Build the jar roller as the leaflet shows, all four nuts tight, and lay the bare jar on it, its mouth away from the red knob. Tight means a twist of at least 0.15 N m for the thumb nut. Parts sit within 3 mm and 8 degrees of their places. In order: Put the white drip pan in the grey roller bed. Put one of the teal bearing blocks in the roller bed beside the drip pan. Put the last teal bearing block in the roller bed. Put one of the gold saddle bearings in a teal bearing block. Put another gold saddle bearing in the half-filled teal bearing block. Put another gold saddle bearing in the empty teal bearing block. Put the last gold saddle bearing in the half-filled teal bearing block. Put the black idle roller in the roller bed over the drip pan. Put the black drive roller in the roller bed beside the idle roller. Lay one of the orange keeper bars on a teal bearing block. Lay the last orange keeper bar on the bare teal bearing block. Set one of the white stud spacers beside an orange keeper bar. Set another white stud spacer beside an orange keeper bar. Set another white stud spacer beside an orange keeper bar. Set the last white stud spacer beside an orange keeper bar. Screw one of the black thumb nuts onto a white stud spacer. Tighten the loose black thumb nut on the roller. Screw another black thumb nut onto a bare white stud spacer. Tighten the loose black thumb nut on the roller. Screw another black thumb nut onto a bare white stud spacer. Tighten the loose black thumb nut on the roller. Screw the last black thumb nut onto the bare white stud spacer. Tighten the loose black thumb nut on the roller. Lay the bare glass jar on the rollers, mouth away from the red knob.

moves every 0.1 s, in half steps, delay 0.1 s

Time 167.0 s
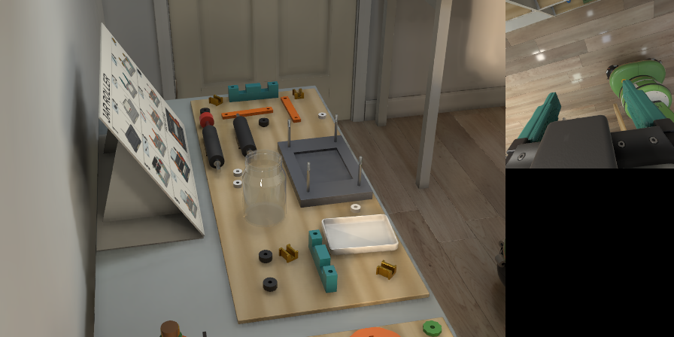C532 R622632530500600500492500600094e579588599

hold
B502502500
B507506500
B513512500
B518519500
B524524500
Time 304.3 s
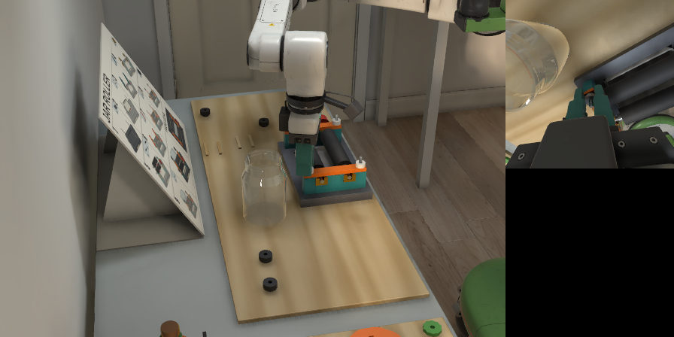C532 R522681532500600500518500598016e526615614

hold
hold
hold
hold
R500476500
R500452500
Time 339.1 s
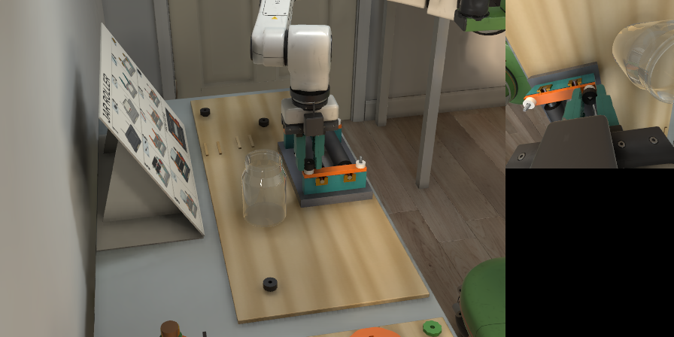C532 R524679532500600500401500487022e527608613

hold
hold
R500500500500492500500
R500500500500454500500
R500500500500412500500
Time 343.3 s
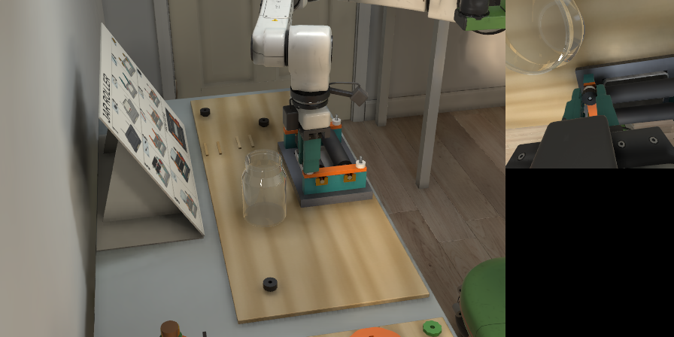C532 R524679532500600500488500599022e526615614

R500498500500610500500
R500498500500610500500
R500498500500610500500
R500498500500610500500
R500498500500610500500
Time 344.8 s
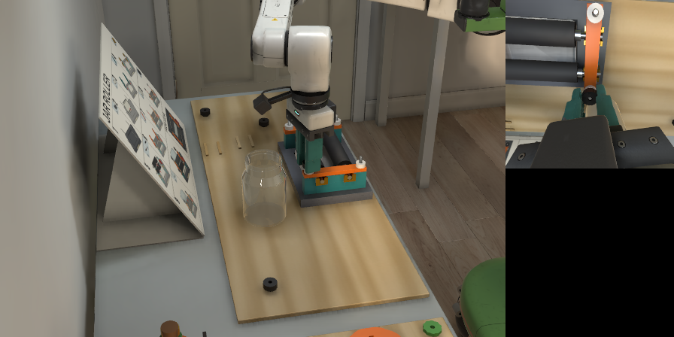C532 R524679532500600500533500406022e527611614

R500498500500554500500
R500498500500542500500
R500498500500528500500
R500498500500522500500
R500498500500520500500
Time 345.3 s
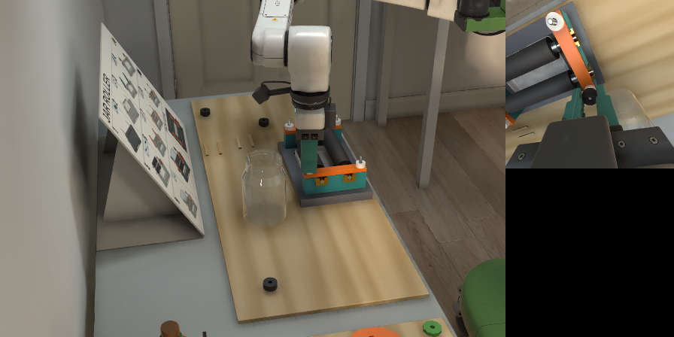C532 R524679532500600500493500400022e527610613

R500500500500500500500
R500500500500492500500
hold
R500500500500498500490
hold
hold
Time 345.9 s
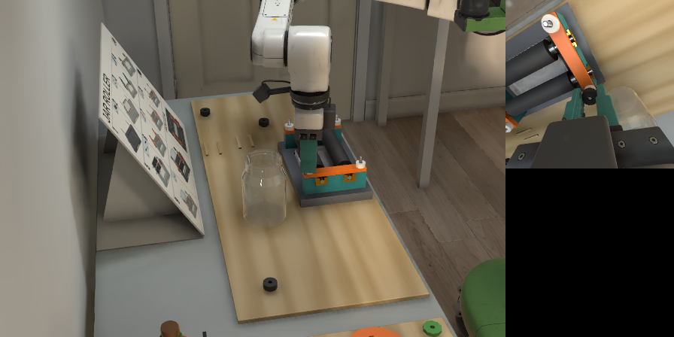C532 R524679532500600500490500401021e527610613

R502500500500506500500
R502500500500516500500
R502500500500524500500
R502500500500526500500
R502500500500522500500
R502500500500516500500
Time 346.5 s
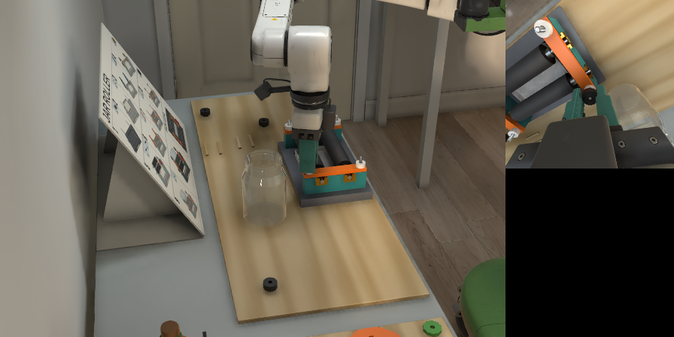C532 R524679532500600500477500403021e527610613

R500500500500496500500
hold
hold
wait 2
R500500500500498500510
R500500500500498500506
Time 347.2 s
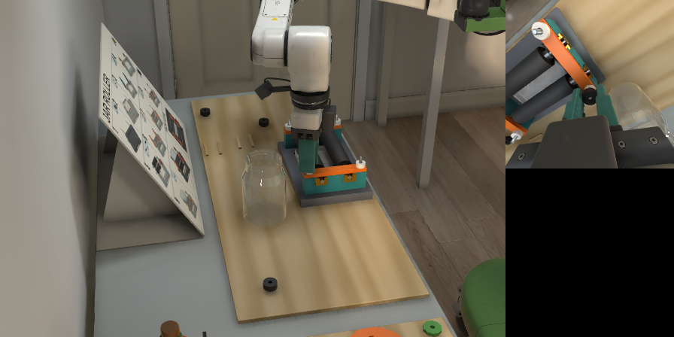C532 R524679532500600500476500403021e527610613

hold
hold
hold
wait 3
R502476500500494500500
R499454504500486500500
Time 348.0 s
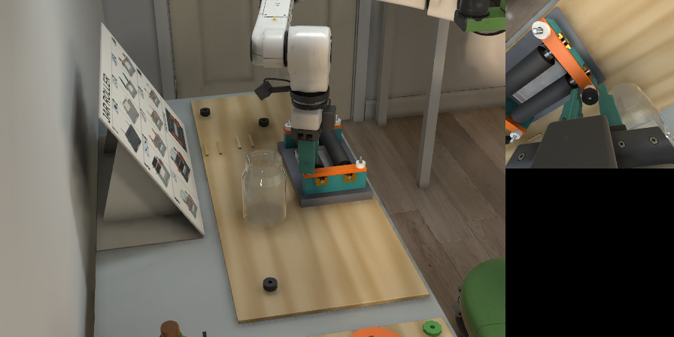C532 R524679532500600500476500403027e527610613

R494452527500466500500
R485466554500446500500
R477482581500436500500
R473496597500434500503
R472504605500434500500
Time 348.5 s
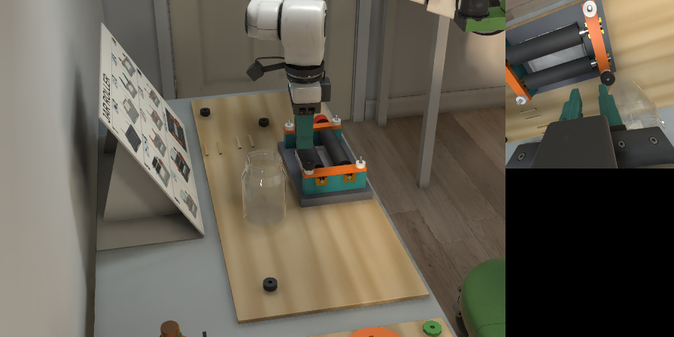C532 R521670542500600500511500401027e531606623

R472506605500434500500
R472506605500434500500
R472504605500432500500
R472504605500432500500
R472504605500434500500
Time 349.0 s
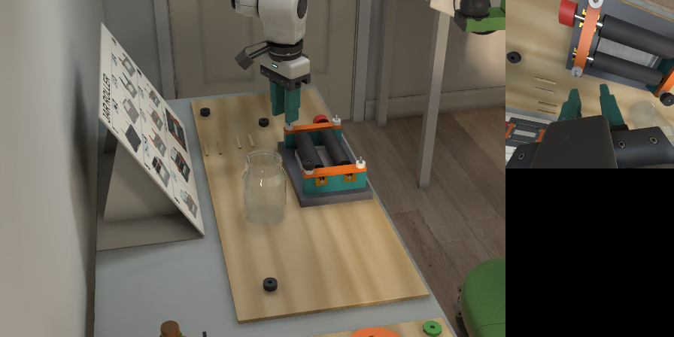C532 R514671569500600500565500424030e546609645

R472506605502434500500
R472506603502432500503
R473514593500432500500
R477526581500438500500
R485548560500458500500
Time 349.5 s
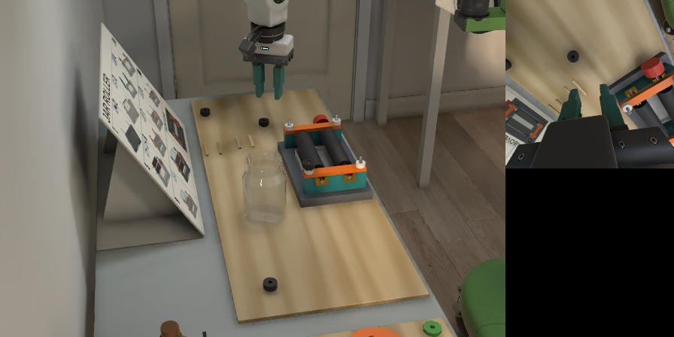C532 R506674596500600500597500475030e561612658

R490564539e514544512
R495562519
R499546506
R500524500502498502500
R500508498
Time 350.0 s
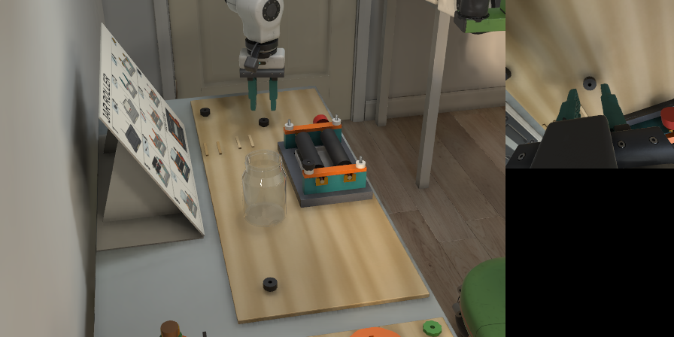C532 R504687605501600500600499493033e565621661

R500500498500500500500
hold
hold
R502516500
R500532500
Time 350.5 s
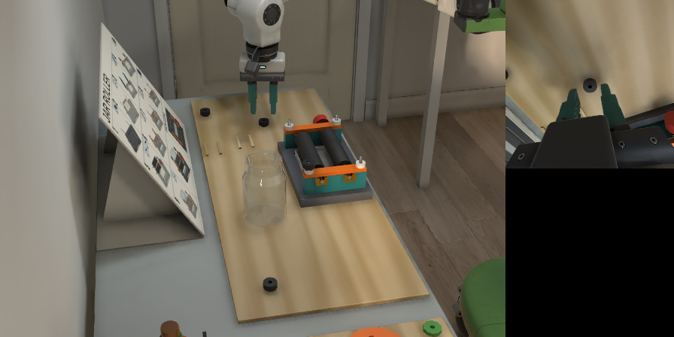C532 R504688605500600500600500493033e564621660

R500540500
R500534498
R500520500
hold
hold
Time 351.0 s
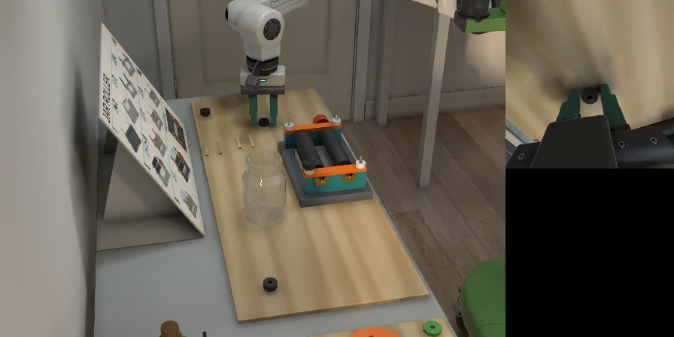C532 R504696605500600500600500493033e564626660

R502498500500500500480
hold
hold
hold
hold
hold
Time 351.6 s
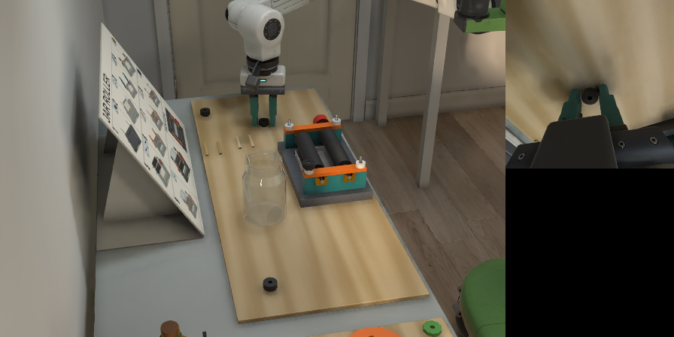C532 R504696605500600500600500493024e564626660

hold
R500500500
hold
R500500500500500500490
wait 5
R500480500500496500500
R501460496500488500500
R507444483500470500500
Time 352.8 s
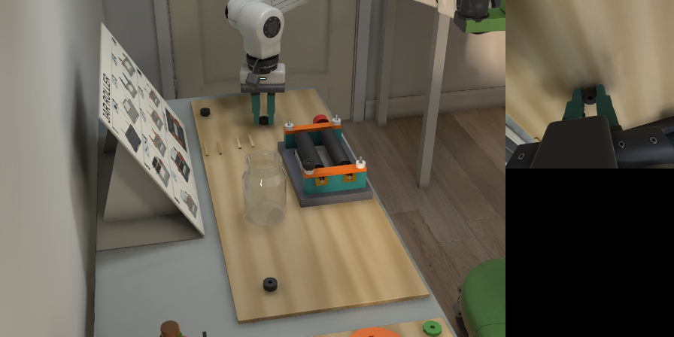C532 R504694605500600500600500495021e564625660

R516440464500454500500
R523442443500444500500
R531450428500442500500
R533454420500442500500
R535454420500442498500
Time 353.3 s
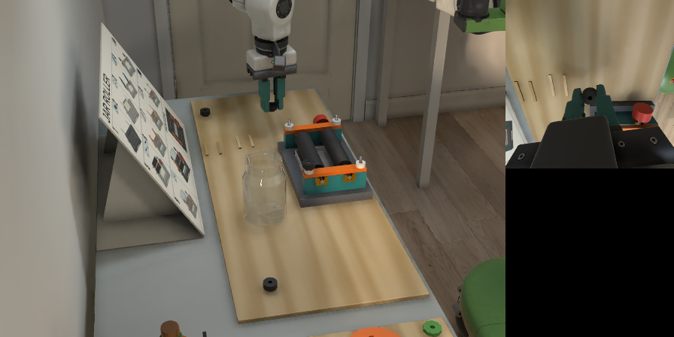C532 R509680592500600500592500539021e561616658

R532456424500444498500
R529462432500450500500
R520470447498462500500e473494478
R514480464498474500500
R507490481500486500500
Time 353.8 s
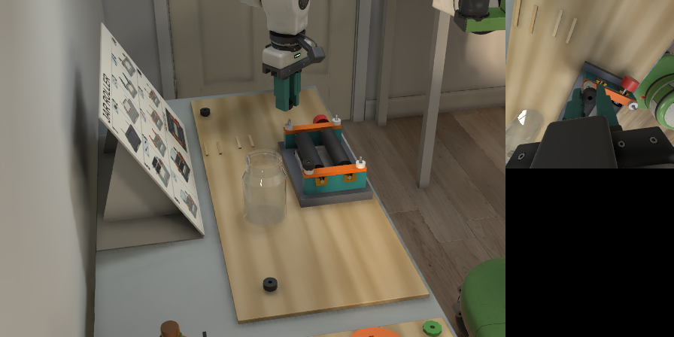C532 R516670575500600500568500574021e551611650

hold
hold
hold
R500514502
R502526500
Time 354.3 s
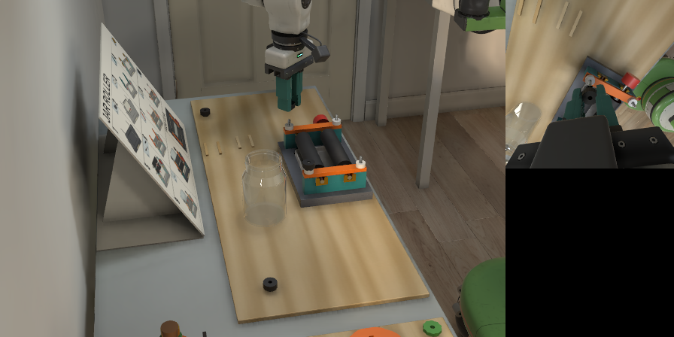C532 R517669573500600500564500576021e550610649

R502528500
R500520500
R500516500
R500514500
R500514500
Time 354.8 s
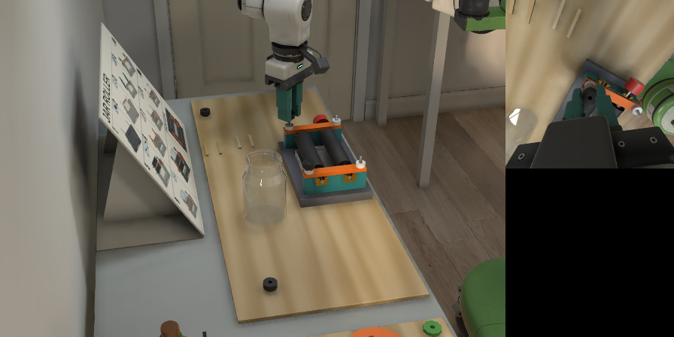C532 R517676574500600500565500576021e550614649

R500514500
hold
hold
hold
R500500500500544500500
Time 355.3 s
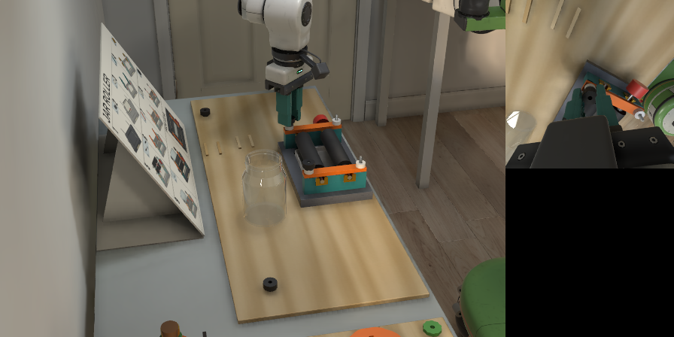C532 R517678574500600500565500576021e550615649

R500500500500586500500
R500500500500606500500
R502500500500606500500
R502500500500606500500
R502500500500608500500
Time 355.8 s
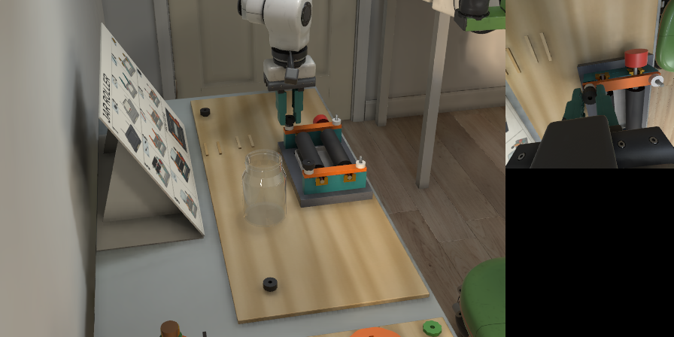C532 R517678574500600500600500509021e550614649

R502500500500608500500e502502502
R502500500500608500500
R502500500500608500500
R502500500500606500500
R502500500500606500500
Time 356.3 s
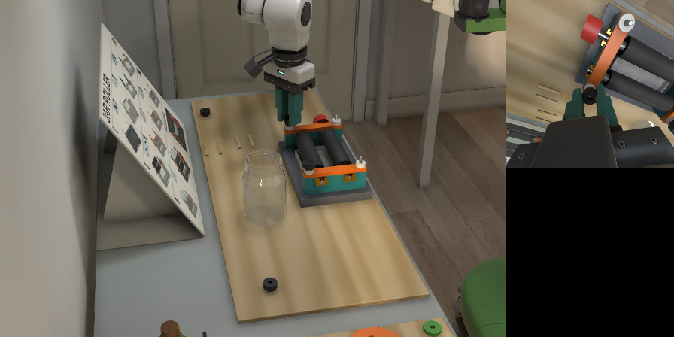C532 R517678574500600500564500423021e550614649

R502500500500608500500e500504500
R502500500500608500500
R502500500500608500500
R502500500500606500500
R502500500500606500500
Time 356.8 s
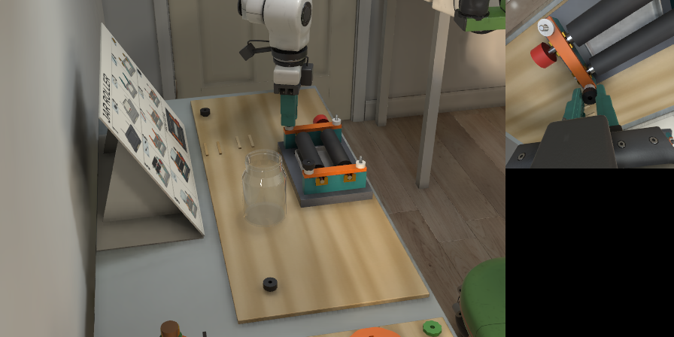C532 R517678574500600500473500404021e550614649

R502500500500608500500
R502500500500608500500
R500500500500608500500
R500500500500608498500
R500500500500608500500e498502498
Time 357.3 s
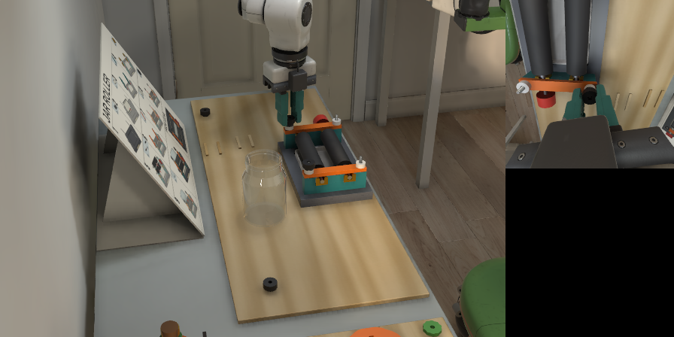C532 R517678574500600500405500468021e550612649

R500500500500600500500
R500500500500564500500
hold
R500500500500504500500
hold
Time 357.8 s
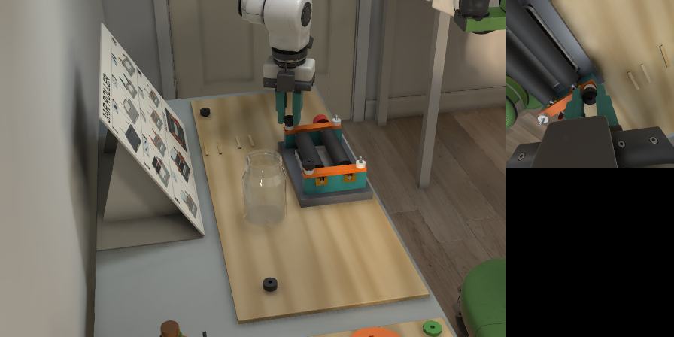C532 R517678574500600500403500525021e550612649

hold
R500500500500500500510
R500500500500500500508
hold
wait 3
R502500500500476500500
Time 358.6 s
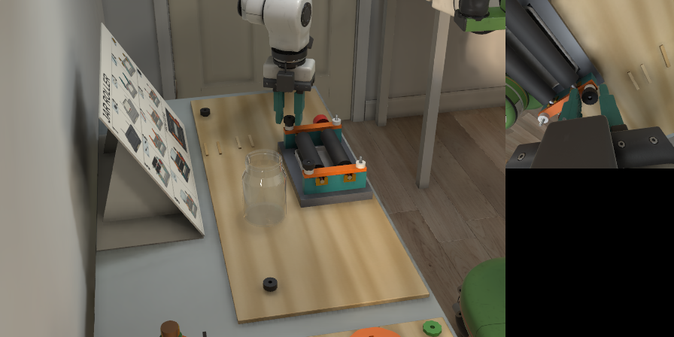C532 R517678574500600500403500525029e550612649

R502500500500432500500
R500498500500398500500
R500498500500386500500
R500500500500386500500
R500500500500386500500
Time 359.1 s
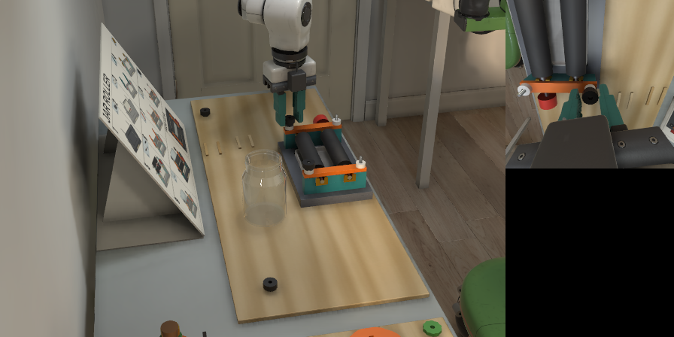C532 R517678574500600500411500454029e550612649

R500500500500384500500
R500498498500384500500e500512502
R500498498500386500500
R500500500500386500500
R500500502500386500500
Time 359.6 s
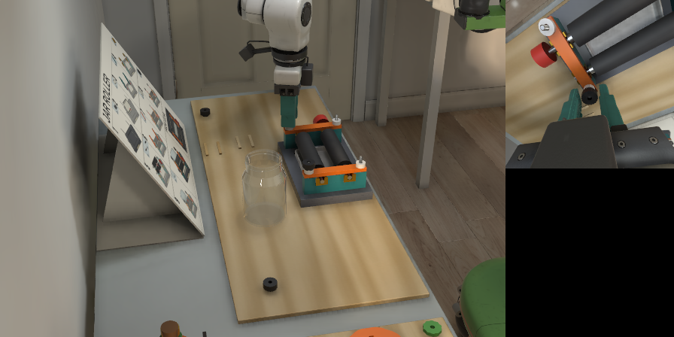C532 R517678573500600500494500400029e550614649

R500500500500386500500
R500498500500384500500
R502498500500384500500
R502498500500386500500
R500500500500386500500e500510500
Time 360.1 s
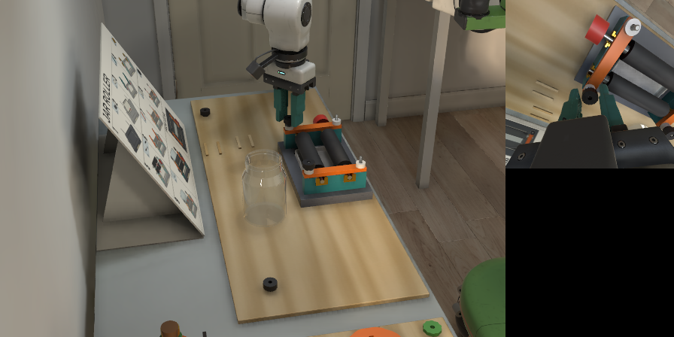C532 R517678574500600500583500444029e550614649

R500500500500386500500
R500500500498386500500
R500498500500384500500
R500500500500384500500
R500500500500386500500
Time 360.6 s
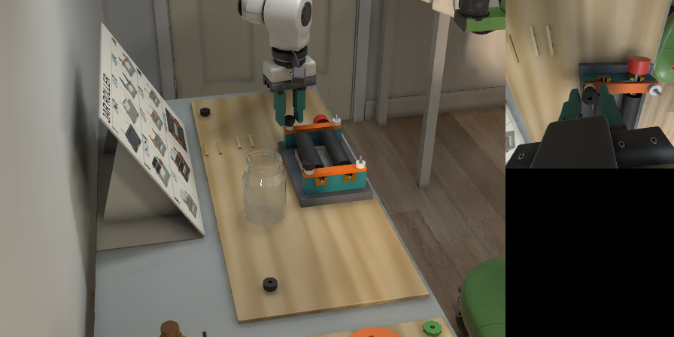C532 R517678574500600500590500543029e550615649

R500500500500386500500
R500500500500386500500
R500500500500384500500
R500500500500384500500e500506500
R502500500500386500500
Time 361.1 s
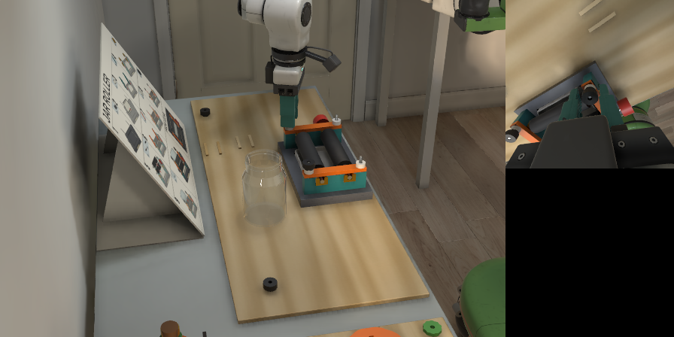C532 R517678574500600500509500600029e550615649

R502498500500386500500
R500498500500386500500
R500500500500410500500
R500500498500454500500
hold
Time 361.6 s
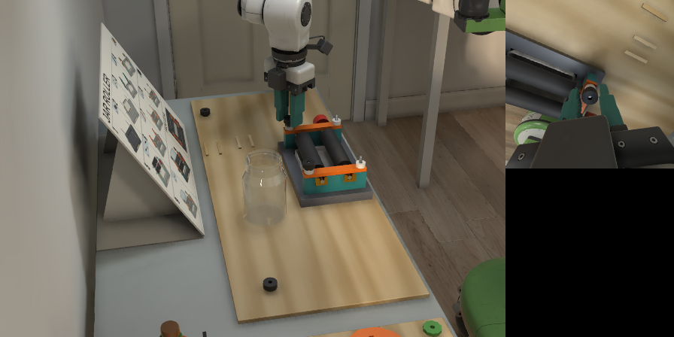C532 R517678574500600500427500569029e550616649

hold
R500500502502500500485
hold
R500498500500500500500
hold
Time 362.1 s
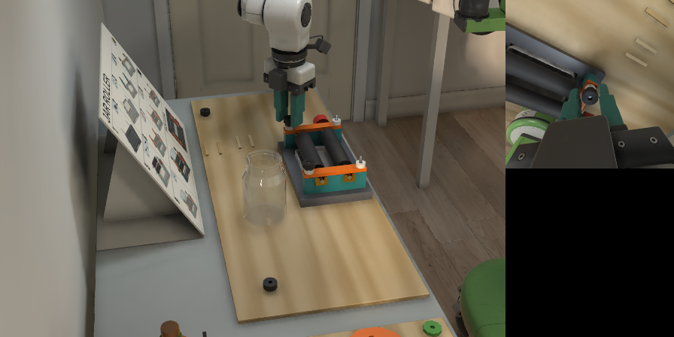C532 R517678574500600500426500567028e550616649

hold
hold
R500500500500526500500
R500500500500570500500
R500500500500602500490e500506500
